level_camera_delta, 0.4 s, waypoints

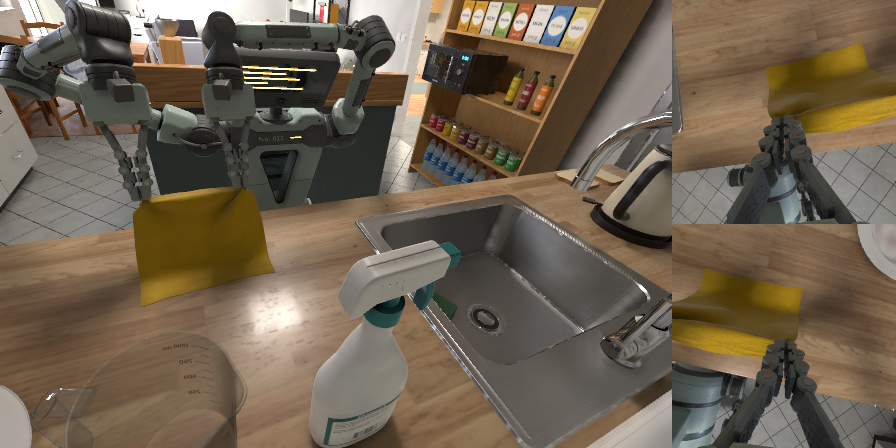R -304 288 451, 16 92 -35, -91 0 -42, 2. L -154 288 521, 16 92 -36, -91 0 -42, 2. Camera 1327, 6 58 81, 99 -10 0

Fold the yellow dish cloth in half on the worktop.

R508424492500500501498 L508425492500500499498
